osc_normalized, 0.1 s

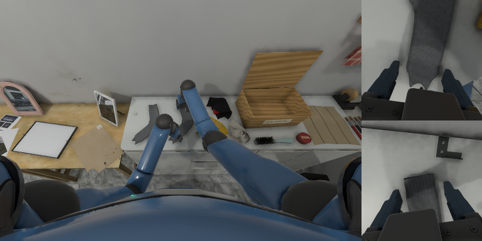R 671 -20 26, 23 7 -97, 29 -96 0, 78. L 450 36 27, 19 -15 -97, -63 -77 0, 80. Base. Head 0 58. Camera 99 0 752, 53 0 -85, 0 -100 0

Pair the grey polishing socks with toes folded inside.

[0.002, 0.000, -0.014, 0.000, 0.000, 0.000, -0.67, 0.000, -0.001, -0.016, 0.000, 0.000, 0.000, -0.70, 0.000, 0.000, 0.000, 0.000, 0.000]
